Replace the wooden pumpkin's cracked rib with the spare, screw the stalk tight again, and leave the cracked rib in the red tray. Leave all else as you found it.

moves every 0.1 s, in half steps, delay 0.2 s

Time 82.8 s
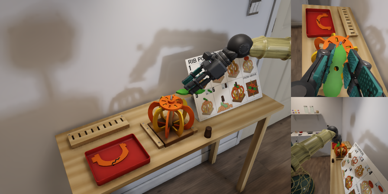C535 R543623441426567494493501600026e706598433

R498500499
hold
R494498499
R463498497
R427500495500498500500
R410502492
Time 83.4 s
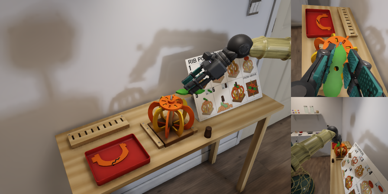C535 R542623441426567494493501600026e703597434

R417500492502500501500
R450504494502500501500
R483514497
R500520500
R502522501
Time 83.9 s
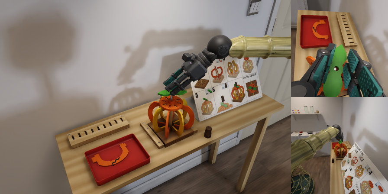C535 R524624439426567493491500600026e687593437

R498526499
R498536499
R497538498
hold
hold
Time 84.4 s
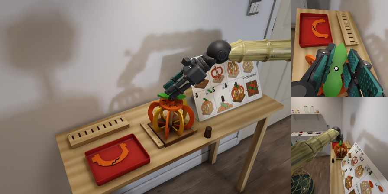C535 R524631439426567493491500600027e687595438

hold
R500500500500500500519
hold
hold
hold
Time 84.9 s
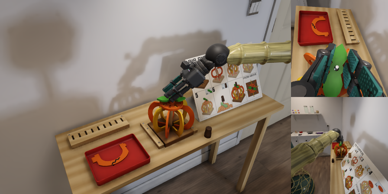C535 R524631439426567493491500600032e687595438

hold
R500498500
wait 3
R505470499
R513442501503498499500
R520440498508486498500
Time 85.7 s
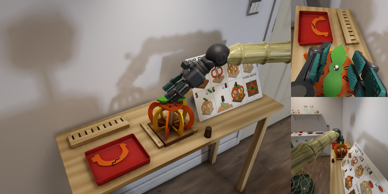C535 R524631439426567493491500600046e688595438

R519456495512472495500
R523470497515466495500
R531474495515466495500
R538478490516466493500
R539486488516464493500
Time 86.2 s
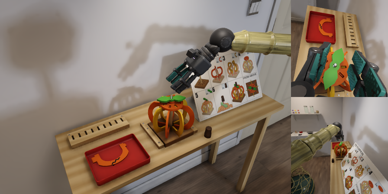C535 R530618439430570486471491595046e690595437

R539496488516464493500
R542502487516466493500
R542506487515466495500
R539512488515466495500
R536518489516464493500
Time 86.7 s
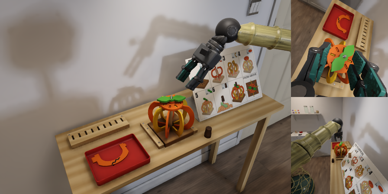C535 R542615436441577476442480579046e693598437

R535524488516464493500
R535528488516466493500
R534530489516466493500
R530530492516466493500
R526534492516466493500
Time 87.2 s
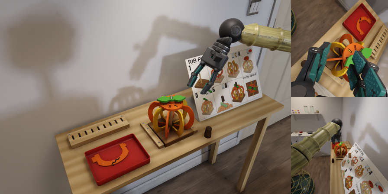C535 R552621433454584471419474553046e695601438

R523536492516466493500
R522538494516466493500
R520538493516466493500
R517540494516466493500
R515540495516466493500
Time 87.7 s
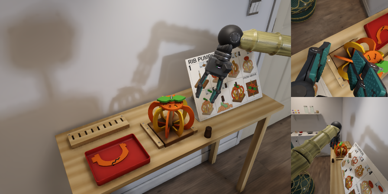C535 R559631431469591471406474520046e695603439

R514540496516466493500
R514542496517466494500
R511542497517466494500
R509542496516466493500e484514507
R506542497516466493500
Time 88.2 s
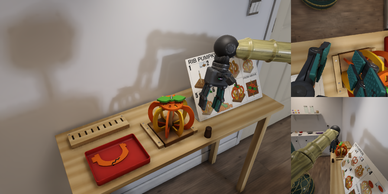C535 R563642430483596478403479485046e692605440

R505542499515466495500
R505542499515466495500
R505542499517466494500
R503542499517468494500
R503540499515468495500
